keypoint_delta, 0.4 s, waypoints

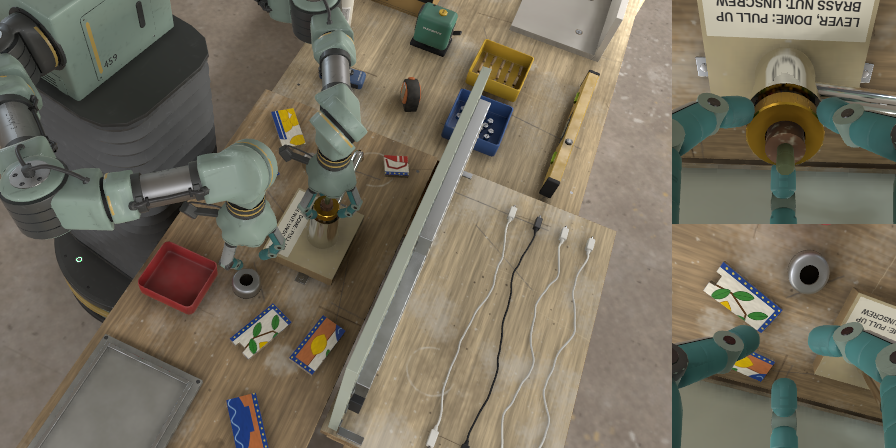R -62 995 546, 0 100 0, 56 0 83, 36, tips 0 -26 147, 23 13 146, -23 13 146. L 77 1057 689, -1 100 0, -15 0 99, 47, tips 0 32 146, 27 -14 146, -28 -17 146. Base. Camera 1201, 8 85 52, 100 -9 0

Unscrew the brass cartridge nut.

R499500501498499495503499503t500499500m499500500 L501500500550500493448500507t500502500i502498500m498500500 B500500500
